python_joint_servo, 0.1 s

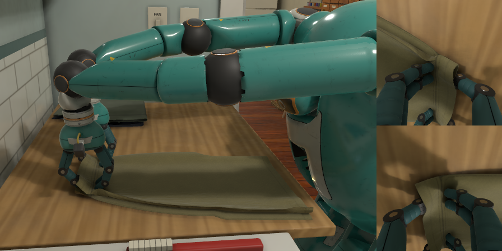R joints 104 17 -98 27 -64 80 27, 625 -56 18, -6 6 -100, -100 -1 6, 20, tips 0 -20 144, 12 17 144, -12 17 145. L joints 97 19 -71 30 -91 87 31, 623 64 18, -7 -5 -100, 100 0 -7, 20, tips 0 20 144, 12 -17 145, -12 -17 145. Torso joints 458. Base. Camera 512 813 412, -12 -94 -33, -99 12 2
right.servo_j([1.810, 0.305, -1.706, 0.476, -1.115, 1.390, 0.478])
right.gripper.move(0.020)
right.move_thumb(0.000, -0.020, 0.144)
right.move_index(0.012, 0.017, 0.144)
right.move_middle(-0.012, 0.017, 0.145)
left.servo_j([1.694, 0.326, -1.235, 0.524, -1.587, 1.513, 0.536])
left.gripper.move(0.020)
left.move_thumb(0.000, 0.020, 0.144)
left.move_index(0.012, -0.017, 0.145)
left.move_middle(-0.012, -0.017, 0.145)
torso.move(0.458)
base.move(0.000, 0.000, 0.000)

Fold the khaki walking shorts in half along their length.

right.servo_j([1.811, 0.325, -1.710, 0.519, -1.118, 1.375, 0.497])
right.gripper.move(0.022)
right.move_thumb(0.000, -0.019, 0.144)
right.move_index(0.012, 0.019, 0.146)
right.move_middle(-0.012, 0.018, 0.146)
left.servo_j([1.687, 0.341, -1.236, 0.560, -1.589, 1.511, 0.555])
left.gripper.move(0.026)
left.move_thumb(0.000, 0.023, 0.145)
left.move_index(0.012, -0.021, 0.147)
left.move_middle(-0.012, -0.020, 0.147)
